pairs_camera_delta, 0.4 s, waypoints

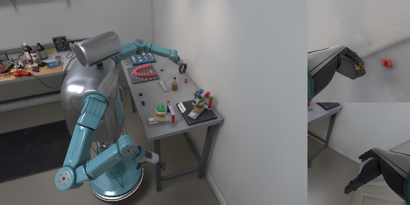R -18 316 944, -5 76 64, 100 1 7, 96, tips 15 -12 123, 21 106 124, 4 106 125. L 250 -265 1697, 4 76 65, -77 44 -47, 13, tips 15 -31 124, 24 -58 126, 6 -60 125. Base. Camera 963, -4 -76 -65

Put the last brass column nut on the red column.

R: position x=+0 y=+0 z=+0 | L: position x=-21 y=+19 z=-96 rotation rx=-0.1 ry=-0.1 rz=+0.1 grip=-13 thumb thumb_x=+1 thumb_y=-12 thumb_z=-4 index index_x=-2 index_y=+8 index_z=-2 middle middle_x=+0 middle_y=+6 middle_z=-2 | base forward=+0 left=+0 turn_left=+0.0
